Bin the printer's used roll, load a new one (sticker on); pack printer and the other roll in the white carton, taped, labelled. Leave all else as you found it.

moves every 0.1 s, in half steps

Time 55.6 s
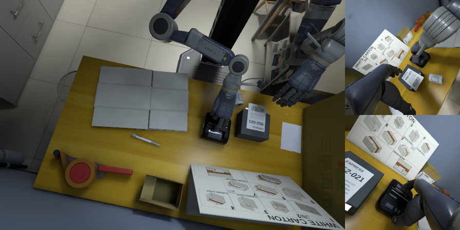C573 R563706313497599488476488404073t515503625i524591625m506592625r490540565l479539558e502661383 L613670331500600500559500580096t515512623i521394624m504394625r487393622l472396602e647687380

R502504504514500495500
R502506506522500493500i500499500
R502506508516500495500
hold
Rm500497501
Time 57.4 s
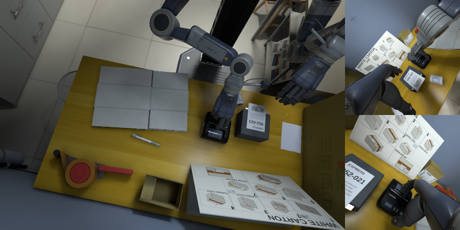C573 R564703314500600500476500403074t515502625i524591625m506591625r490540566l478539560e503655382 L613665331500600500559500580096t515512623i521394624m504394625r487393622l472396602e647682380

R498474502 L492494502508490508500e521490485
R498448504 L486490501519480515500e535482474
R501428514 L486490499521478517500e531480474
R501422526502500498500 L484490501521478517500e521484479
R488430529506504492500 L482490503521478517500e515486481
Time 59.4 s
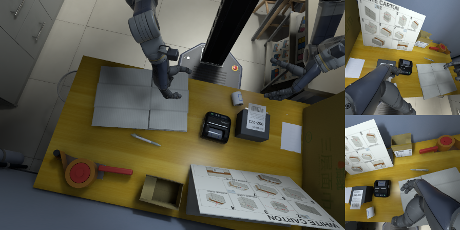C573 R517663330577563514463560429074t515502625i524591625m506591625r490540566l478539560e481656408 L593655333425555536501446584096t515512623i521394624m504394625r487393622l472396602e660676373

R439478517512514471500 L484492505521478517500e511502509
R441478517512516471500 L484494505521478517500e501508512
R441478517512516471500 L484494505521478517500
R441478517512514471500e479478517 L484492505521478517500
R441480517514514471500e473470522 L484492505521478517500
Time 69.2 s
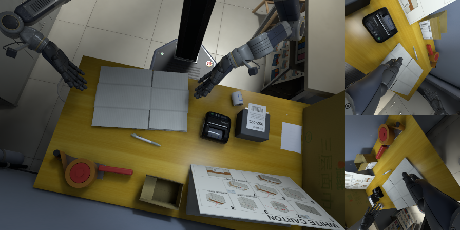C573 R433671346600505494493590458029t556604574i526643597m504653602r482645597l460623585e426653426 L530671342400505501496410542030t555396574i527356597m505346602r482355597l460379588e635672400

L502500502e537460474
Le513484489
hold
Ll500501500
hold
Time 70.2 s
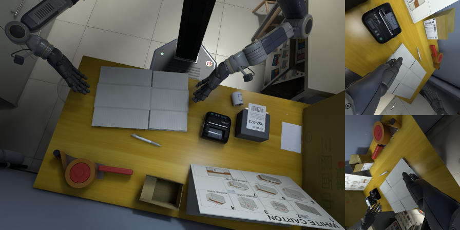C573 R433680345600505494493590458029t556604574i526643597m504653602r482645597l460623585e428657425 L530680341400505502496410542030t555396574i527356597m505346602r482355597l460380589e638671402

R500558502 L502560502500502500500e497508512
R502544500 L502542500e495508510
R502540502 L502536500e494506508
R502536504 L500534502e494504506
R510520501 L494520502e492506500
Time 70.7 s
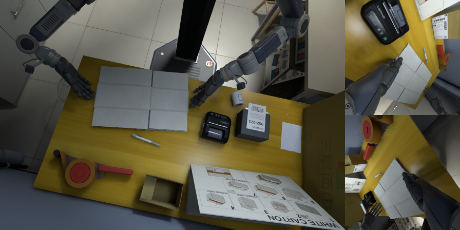C573 R433695345600505493493591458029t556604574i526643597m504653602r482645597l460623585e431659423 L530696341400505502497410542030t555396574i527356597m505346602r482355597l460379588e637673406

R518504499 L486508505e490508495
R520500501 L482504503e487508491
R520496501 L482504503m499500500e487508491
R518478499 L486506503e492506494
R514460499 Lm498501501
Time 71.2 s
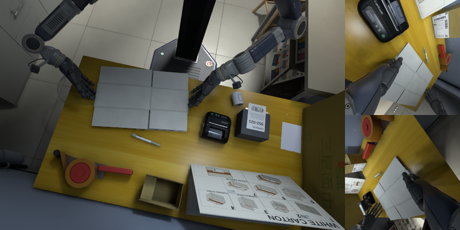C573 R437694345599507492491590458031t556604574i526643597m504657597r482646596l460623585e432661426 L527696341400507501494410543030t555396574i527356597m506346601r483356598l460379588e635674404

R512450499 L490506503
R512446499m500495506r500498503 Lm497501501r498498498
R514442499m500495507e490488505
R516438499m500494507r501497504e490488505 L490508505r498498497
R518436499m500493508e492490502
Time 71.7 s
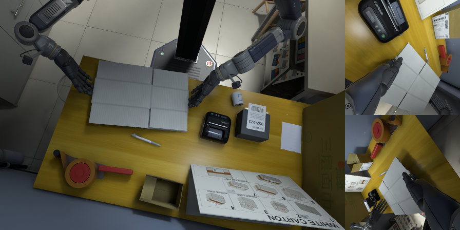C573 R438680345599507492490590458031t556604574i526643597m504657597r482647596l460623585e429659428 L527696341400508501493410543030t555396574i527356597m505346601r482356599l460379588e634674404

R520442499m500491509e494492500 L490508505m497501502
R522462499m500492509r500497503 L488508505m497501501r498497497
R522484499 L484508505r499498498
R524496499r500498502 L482510505m497501500r499497497
R526500499r500497503 L480510505r499497496
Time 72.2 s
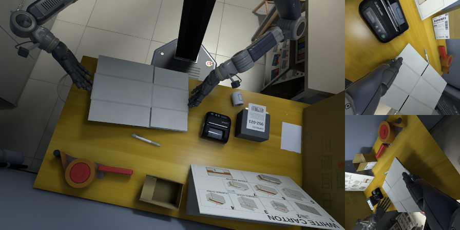C573 R440672345599509491488590458031t556604574i526643597m505657598r483646596l460623585e428658429 L526697341400510500491410543030t555396574i527356597m505346602r482357599l460379588e634675403

R528500496 L480510505m497502502r499496495l500501500
R532500496r499495505 L478510507m496501500
R534500496m499487514r499495506 L476510507m496502501r499496495
R536500498m498485516r499495506 L476510507m496501500r499496495l499496495
R538494496m498484518 L476510507m496502501
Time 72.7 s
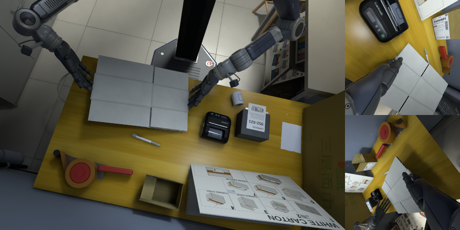C573 R443671345599512490485590458032t556604574i526643597m505660593r483649591l460623585e429659431 L525697341401512499489411544030t555396574i527356597m505346601r482355598l461382591e633675402

R540488496m498483519r499493508 L478510507m496501499
R538490496m498482521r499492509 L480510507m497502500r500497496
Rm498480522r499491511 Lm497500498
Rr499491511 Lm497501499
Rm498479521r499492510 Lm497503502r500498498
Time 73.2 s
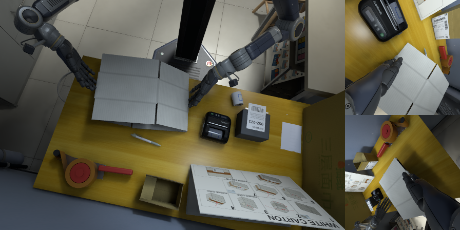C573 R445669345599512490484589458030t556604574i526643597m504655600r482645597l460623585e429660430 L525696341401512499489411544031t555396574i527356597m505343596r482353595l460380588e632675402

Rm499486512r500499502 Lm496503503
Rm498488510r501503497 Lm496503504
R508508500r501504496 L488510505m496504505r499499499
R502510500m496494505r501503496 L496510504r499500500
R500512500m495497502 L502508506m496505506
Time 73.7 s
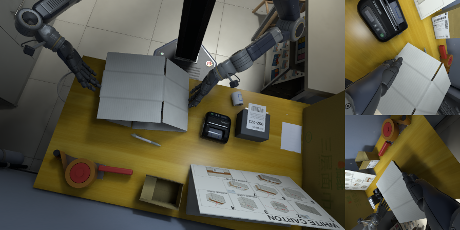C573 R445670345599509491488590457023t556604574i526643597m507640615r482644598l460623585e430660430 L525696341401511500491410543031t555396574i527356597m505344597r483355597l460379588e633675402

R498510500m494501499 L506504506r499499499
R498508502m494502498 L510502505m495504505
R496508504m495502498 L514500505m495503505l500498497
R498504504m496502498 L512500505m496499500
Rm498503498 L508502504m497501502
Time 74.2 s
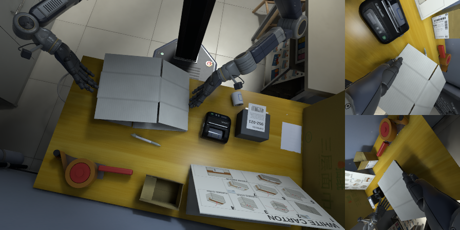C573 R443672345599507492491590458025t556604574i526643597m501646610r483645597l460623585e429660429 L528696341400506502495410543030t555396574i527356597m503347602r483356598l461380588e636674405

R502498502m500503497 L504506504m498503503r498497496
Rm500502498 L504508504
R500498502m501501499 L498510504m498502502
R496496502m502503497 L490508503m498502502r497496495
R494496500m502502497 L482508505m499502502r496495494
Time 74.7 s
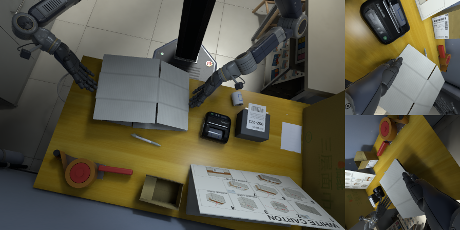C573 R442671345600505493492590458029t556604574i526643597m501652603r483645597l460623585e429659429 L529697341400506502495410543029t555396574i527356597m503349604r484357599l461380588e635674405

R492498500m503502497 L478510505m499501502r496495494
R492498500m503500499 L478510505r495495494e489506491
R492498500 L478510505m500500501r494496494
R500498500m502500501 L478510505m500499499r493494492
R512498499m501499501 L480510505r492496493
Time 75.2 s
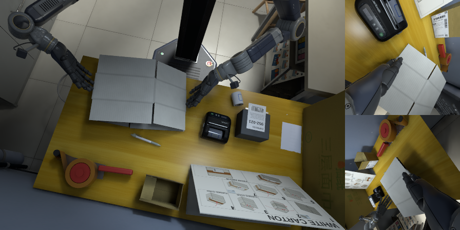C573 R440671345600506493492590458031t556604574i526643597m505656598r483645597l460623585e428658428 L525697341400508501494410544029t555396574i527356597m504348604r486355598l461380588e633675403

R520500499 L484510505m500499499r492496494
R522500499m501495505r499499502 L484512505m500499499r491497495
R524502499m500498503e504506506 L482512507m500499499r491498496
R526504499m500496505r499498503 L480512507m501500500r490498496
R524504497m499496506r498497504
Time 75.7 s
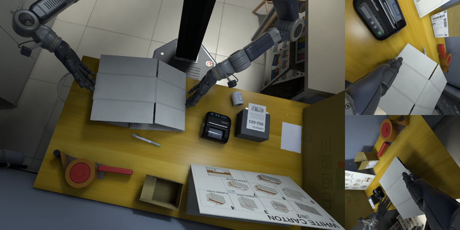C573 R443670345599508492489590458032t556604574i526643597m506658595r483648594l460623585e429659430 L523696341400509500492411544030t555396574i527356597m503346601r485354595l461379588e632676402

R520506497m499494508 L484514505m501501501r491500499
R518506497r498495505 Lm501501500
Rm498492510r498495506 Lm501500500
Rm498492510r498495505 Lm501502501r492499499
Rm498491511r497496504 Lm499503503
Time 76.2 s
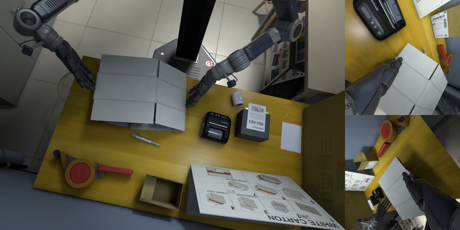C573 R444670345599510491487590458031t556604574i526643597m505657598r483646596l460623585e429659430 L523696341401510500491411544031t555396574i527356597m505345600r482355596l461379588e631676402

R520504499501496488500m498490512r497497503 L488512507r492499499
R532492498501498488500r497497503 L492508502m499503503
R546482499m497491510 L498506500505508514500m499502502
R552480499501498488500 L504504498r493497497
R552482499 L506502496505508512500m500503504r494497496
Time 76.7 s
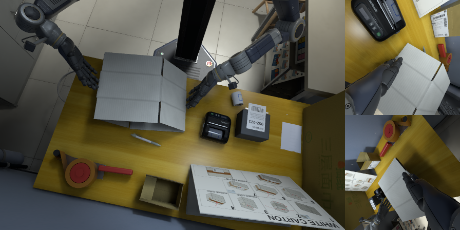C573 R449666345599510488485589457030t556604574i526643597m506654601r483644599l460623585e430661432 L524696340400509502493410544030t555396574i527356597m503346600r480357599l461379588e633675401

R550486499503500486500r497498502 L502500494503508510500m501503505r495496495
R546492499503500486500m496493507 L497502490502508508500r496496494
R544494502503500488500m495493507r497500500 L495502488500508506500m503503504r497496494
R544496500503502488500m494493506r496501498 L491502486500510506500m504504505
R542498496503502488500r500502498e510516505 L489502485500510506500r500495494
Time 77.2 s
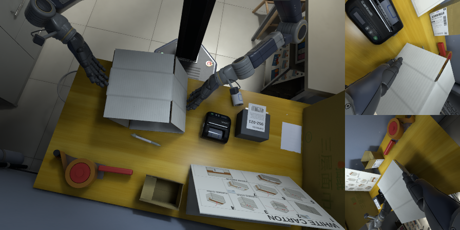C573 R458660344598509484485589457025t556604574i526643597m508645610r480642600l460623585e432664433 L525696337401508508496409542030t555396574i527356597m502345600r476356599l461379588e633673396

R542502496503502490500m492498502r502502498e510514503 L487502485500510508500m505505506
R540502496504504492500m492502499 L485500487498510508500m505505505r502495494l500501500
R536496494502506492500m495502498r502501499 L489500487500510508500r503495493
R536496496502506494500m498503497 L495500482507510510500m502504504r504495493
R536498496500506496500m499503496 L497498476511512511500m501504504r503495493l499496495
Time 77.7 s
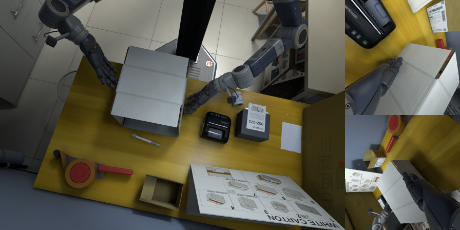C573 R467660343598506479486590460026t556604574i526643597m500647608r482645597l460623585e435667434 L523696333401505516502408540030t555396574i527356597m506347602r479355598l461382591e631671390

R534502494500506498500m499503497 L499494474511512513500m500504505r503496494
R534502492m500504496 L501494476513512513500r503495493
R536502494500502498500 L505494480517508513500m499503504r503497495
R538502494m501502497 L509496481519506515500r500498498
R540502494m502501499 L513498483519506515500m499503503r499500500
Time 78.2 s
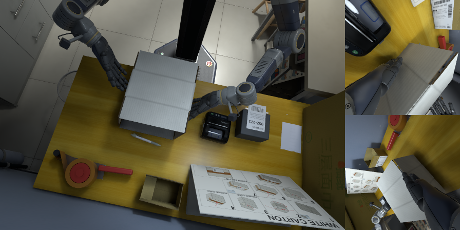C573 R476660340597505476485591460030t556604574i526643597m500654601r483645597l460623585e438670433 L524694326403491524515404525030t555396574i527356597m505347603r483353595l461379588e626670383

R540504494m503500500e506502494 L513498485519504515500
R540508494m503499501 L513500483519504515500m500502502r500501501
R538510494m503498503 L513502483521504513500m500503503r500502502
R538510494m503498503 L515500483521502513500
R538512494 L513500485517502513500
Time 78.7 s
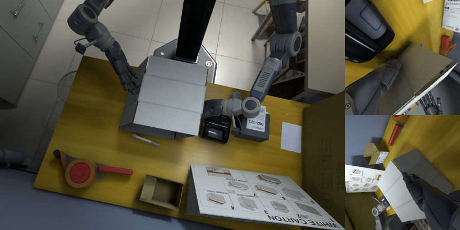C573 R486663338597505476485591460031t556604574i526643597m504656599r483645597l460623585e441672432 L528694321406475524527404506030t555396574i527356597m504347602r482355597l461379588e622670379

R540518494 L510500493
R542524492 L508500500502500502500
R544526492 L506498502
R530518496m499498502 L504498502
R488494507500500500500e490494503 Lt499500500m500501502
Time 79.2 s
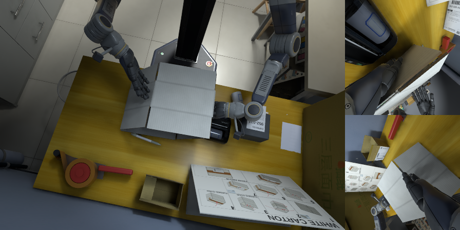C573 R496668336597505475485590460030t556604574i526643597m506655600r483645597l460623585e445675430 L530694319407471523530405502029t555396574i527356596m504349604r482355597l461379588e621669379

R449474515m499497503e474482507 Le502496494
R429464518m499497503e472478508 Lt501500500m500501501
R429466518e474480507 L502498502t501500500m500503503
R433478518m498499501e478484509 L508494502m500503502
R435490518m499500499e483486511 L514488499m500499498
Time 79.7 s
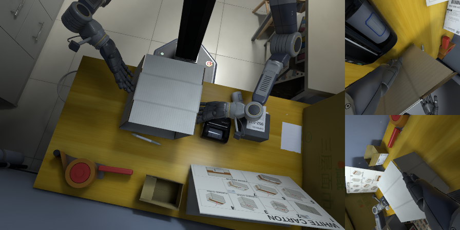C573 R479661340597505475485591460028t556604574i526643597m505651604r483645597l460623585e439671433 L531694320407471523530405502028t556396574i527356596m504350606r482355597l461379588e622669378

R433494518m500502498 L516486497m500497497
R443498515498500502500 L512486499496498498500
R472512510492504506500 L500490508484494493500m500498498
R498524504487508511500 L493492514471490490500
R510528501483508513500 L489492517467488488500l500501500
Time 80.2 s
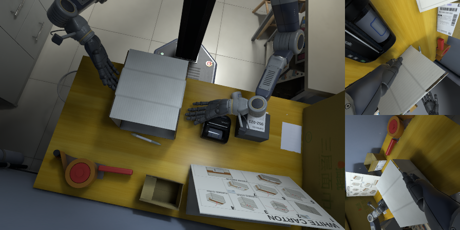C573 R468663342596508472480588456030t556604574i526643597m505654602r483645597l460623585e439672438 L532691320405478522525404514030t556396574i527356596m504347602r482355597l461379588e626669382

R510530501483508513500 L489492517467488486500
R510530501485508513500 L487492517467486486500l500498497e522504527
R508530502485508513500 L487494517467486488500l499496495
R508530502485508513500 L487492517467488488500
R508530502485508513500e545526524 L487492517469488486500
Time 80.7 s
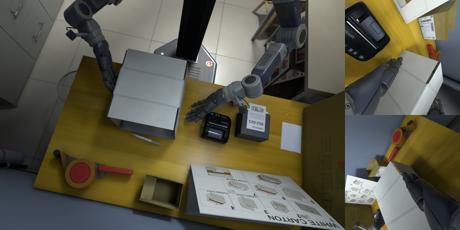C573 R470672342592514463466576445030t556604574i526643597m505654602r483645597l460623585e451680444 L528690324401497514509412546030t556396574i527356596m504346601r482355597l461380589e631672391

R510530501485508513500 L487494519469488486500
R510530503485508513500 L487494519467488488500
R510530503485508515500 L487492517467488488500
R508528502483508515500 L487492517467486486500
R508530502483508513500 L487494519467486486500
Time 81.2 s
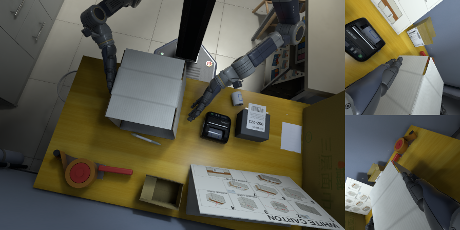C573 R472681341587520454453562437030t556604574i526643597m505653602r483645597l460623585e469687449 L524689328401513500491430571030t556396574i527356596m504346601r482355597l461380588e631675398

R508530502485508513500 L485494519467488488500
R510528501485508513500 L487496517467488486500
R510526501487506511500t501500500 L489496515471488488500
R506516502494504506500 L494496508484492493500
Rt499501500 L498498502
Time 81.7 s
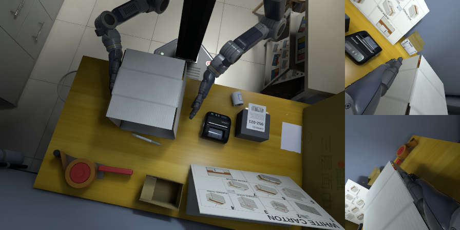C573 R474688341581521446443549434030t557603574i526643597m505653602r483645597l460623585e494690445 L521688331403521486477452584030t556396574i527356596m504346601r482355597l461379588e620684412

hold
hold
R502498502t501499500
Rt501499500
Rt500499500 L500500504
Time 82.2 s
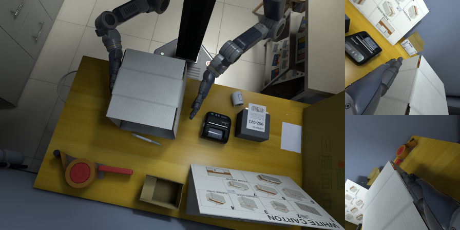C573 R474688341581522446443549434029t556604574i526643597m505653602r483645597l460623585e494690445 L521688331403522486477452584030t556396574i527356596m504346601r482355597l460379588e620684412

Rt499500500
Rt502500500
Rt503499500
Rt499500500
Rt498501500
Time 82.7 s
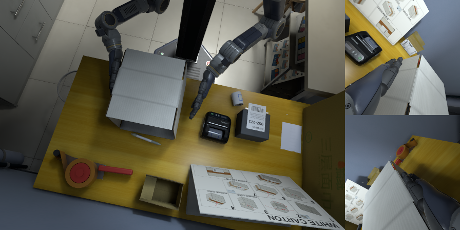C573 R474688341581522446443549434030t556603574i526643597m505653602r483645597l460623585e494690445 L521688331403522486477452584030t556396574i527356596m504346601r482355597l460379588e620684412

R504500500 L506498502 B500500498
R512500497498498500500 L514498501500498500500 B501499495
R520500495498496500500 L520500503500496500500 B502498491
R526500493500494500500 L528500502500496500500 B503497488
R532500490500492500500 L534498502500494500500 B503496484
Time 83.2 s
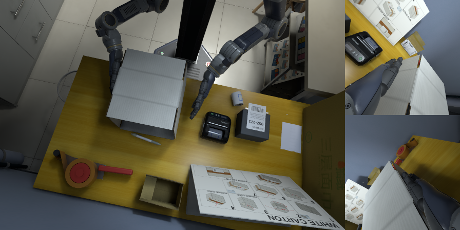C573 R474688341582522446443548433029t556604574i526643597m505653602r483645597l460623585e493690445 L521688331403522486477452584030t556396574i527356596m504346601r482355597l460379588e621683412

R537498488500492500500 L540498502500492500500 B503496482
R541498488500494500500 L542500504500492500500l500501500 B504496480
R543498490500492500500 L544500504500492500500 B504495479
R541498488500492500500 L544500502500492500500 B504495480
R535500488500492500500 L540498504498494500500l499496495 B504496481
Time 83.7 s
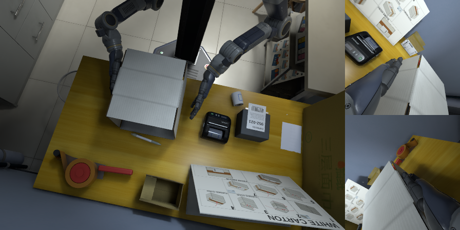C573 R474688341582522446443549433029t555604574i526643597m505653602r483645597l460623585e488690449 L521688331403522485476452584030t556396574i527356596m504346601r482355597l461382591e623680410

R532500492500494500500 L536498504498494500500 B503496483
R528498492500496500500 L530498502 B502497486
R522496495500496500500 L520500503500496500500 B502498490
R512498499 L512500501 B502499494
R506500500
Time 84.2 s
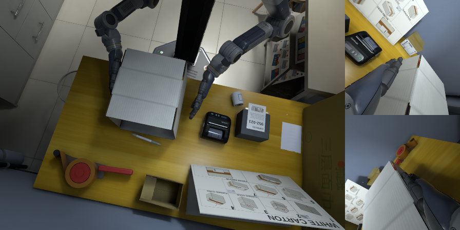C573 R474688341581522446443549434029t555604574i526643597m505653602r483645597l460623585e484690451 L521688331403522486477452585030t556396574i527356596m504346601r482355597l460380588e624677409

hold
L502498502
hold
hold
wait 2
Rt500499500
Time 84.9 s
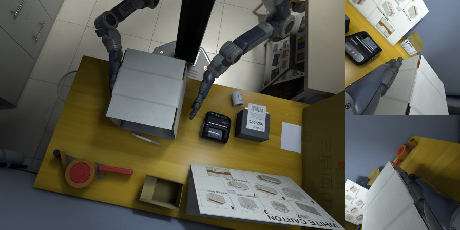C573 R474688341581522446443549434029t555604574i526643597m505653602r483645597l460623585e484690451 L521688331403522486477452585030t556396574i527356596m504346601r482355597l460379588e625677409

hold
hold
Rt501500500
R500506504492500502500t499501500e528498496 L496506504492500502500
R503516510480498505500t500501500e572494492 L489518511480500505500e493506526
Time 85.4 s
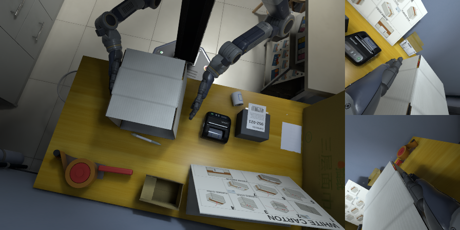C573 R474688341581520445443545432029t555604574i526643597m505653602r483645597l460623585e486690451 L520689331403520485477455587030t556396574i527356596m504346601r482355597l460379588e624677410

R507526514474498505500e588490489 L487522513474498505500e493506524
R503522512476500505500e566490490 L487518513478498505500e499502512
R502516508480500505500 L489516511482500505500e500500500
R504514506482500505500t501499500 L485514511484502503500e500500496
R512508503 L481508511490502501500e494502492
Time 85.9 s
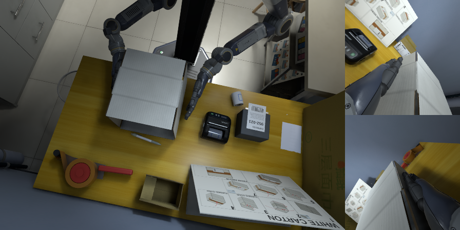C573 R475694343581513442441528424029t556604574i526643597m505653602r483645597l460623585e503688449 L516694334402513482479471593030t556396574i527356596m504346601r482355597l460379588e624678413

R522502499t500500501 L477500511e489506489
R528498496 L476498509e487510487
R526492495502500500500 L478494505502500500500e493506478
R518472491510502497500i500499501 L490472495510500499500e513486445
R515450487520502493500i501499502 L499450486520504497500i500501501m500502502r500501501l500499498e531464408
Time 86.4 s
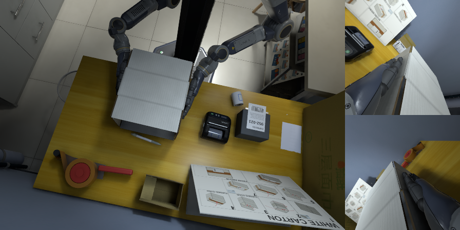C573 R480691341580514441440531426030t556604574i526644595m504655600r483646596l460623585e507686449 L512692334403514481478469592031t556396574i526356595m504345600r482354596l460378586e623678406

R515446483526502493500t499500500m500498502r500499502 L501446482526508495500r500501502l500499498e534450390
R513454481528502492500 L499450480528508494500m500502503r500502502l500499497e526444392
R513460483528502490500m500498503r500498503e329516517 L499454480528508494500i500502502m500502503l500499497
R513464483529502488500m500497503r499499501e306498501 L499458480528508494500m500503503l500499497
R515464481529502488500t501500500m500497504 L499460478530508492500i501502503m500502502r501502502l500499496
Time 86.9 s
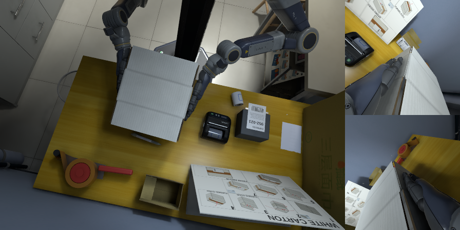C573 R482679336578525443440555442030t555604574i527644596m505655600r482646596l460623585e473690451 L514679327404526492478445581030t556396574i526356596m504346601r482355597l460378586e631661378

R515460477529502488500i500498503 L501460476532508492500i501502503m500502503
R517462475531504488500t499501500 L501462474534510492500m501503504
R517466473533504486500t499500500i501498502r500498502 L500464472536510492500l500500501
R515470473533504486500i501498503 L500466472536508492500m500502502r500502503l500499500
R515474473533504486500t501500500r500497503 L498470472534508492500l500500501
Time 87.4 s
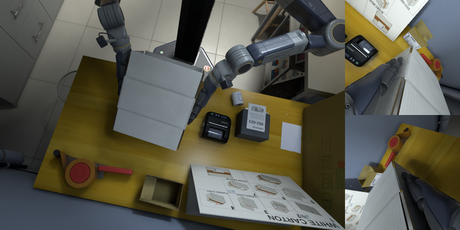C573 R485671329578535448444576466030t556604574i527644597m505654601r482645597l460623585e444678430 L516672318407536506475424560030t556396574i527356596m505345601r483354596l460377584e631631358

R515480475533504484500i501497503 L498476472534510490500m500503503l500500501
R515484475533504484500i501498501 L498482472536510490500
R515488475533504484500m499497503e482450431 L496486472536510492500m500504504
R515492475533504484500i500498502e488452437 L497490474536510492500m500504504l500501501
R513498475533504482500i500497503e493452444 L497496474534510490500m500504505
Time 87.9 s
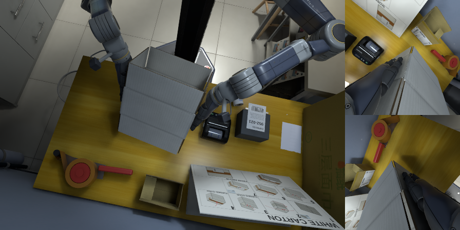C573 R487669322580541456453588496030t556604574i527644596m505654601r482645597l460623585e438664411 L518670309412542524468412535030t556396574i527356597m505346601r483354597l460377585e622623349

R513504475533504482500t499500501m499496504r500498503e499458450 L495500474534508490500m500504505
R511508475533504482500e511466451 L495506476536508490500
R513512475531506480500e518472455 L495510476536508490500m500505505
R513516477531506480500t501499500i500498502r500498502 L493514476534508490500
R507520482529504482500m499496504r500499501 L489518487534506490500m499505505
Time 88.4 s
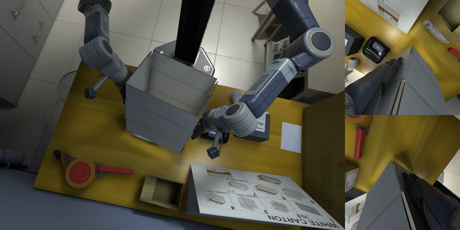C573 R489673316584542466466590527029t555604574i527643596m504654601r482645598l460623585e440655399 L519674301420543542457410509030t556396574i527356597m505346601r483354597l460377585e605622341

R503522488527500482500t501500500 L486520497532502492500i500502502
R502528492523500485500t499500500m499496505r500498502 L486524501528500492500
R504528494519502487500t499500500i500499502 L488528503522500495500r499503503
R506522498t499500500 L488522505512500499500m499505506
R502514500t499501500i500498503 L494512506
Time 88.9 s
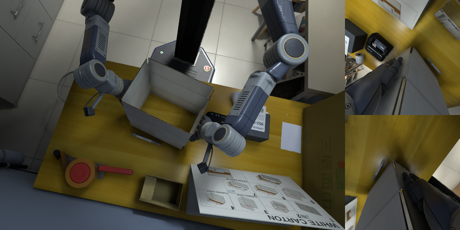C573 R488681314587540473473586543030t555604574i527644596m504654602r482645597l460623585e444652393 L518681300424542550449414493030t556396574i527356597m504346601r482355597l460377585e588625338

R485504513496500498500t500501500i500497504r501498502 L514500499498500508500r500504503
R465492524492500500500 L534490492495500510500i500502502r500504503
R465466522490502501500t501500500i500500501m500499501r500501499 L536464492494500508500i500500499m501502502r501500500e534482502
R479440517490502503500i500502498m501503497 L526436497492500504500i500499498m501497497r500497498
R487426515492500502500t501499500m501503496e478476501 L518426499492500504500i500498498m501496495r500497498
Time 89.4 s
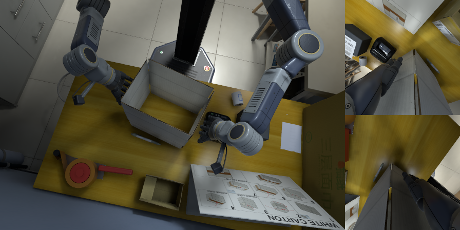C573 R482672319587540470472589537028t556604574i527643598m504652604r482644598l460623585e440653398 L525672298422540548453412498028t556396574i527358597m504349605r482356598l460377585e596622338

R487426513492500502500t499500500i500502497 L516426499492500504500
R487428513492500504500i500501498 L516426499492500504500
R489432513492500504500i500500499m500501499e480468499 L516432501492500504500
R492458508e482474501 L510458501
R498486504
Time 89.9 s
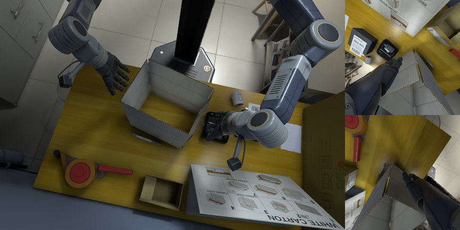C573 R479657321585541467469590532029t555604574i527643596m504653602r482644598l460623585e434646398 L529657297421541545456410503029t556396574i527356597m505347602r482355598l460377585e603614340

R500498502 L500498502
hold
hold
hold
L500498504
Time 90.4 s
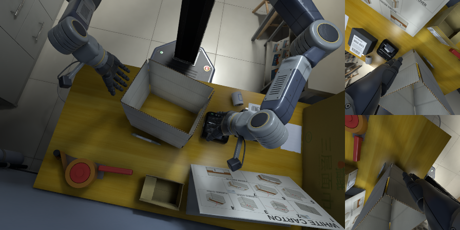C573 R479657321585541467470590532029t555604574i527643596m504653602r482644598l460623585e434646398 L529657297421540545456410503029t556396574i527356597m505347602r482355598l460377585e603614340

R498500504 L498498504
hold
hold
hold
R500498504
R498498508 L498498504498502500500 B501499502
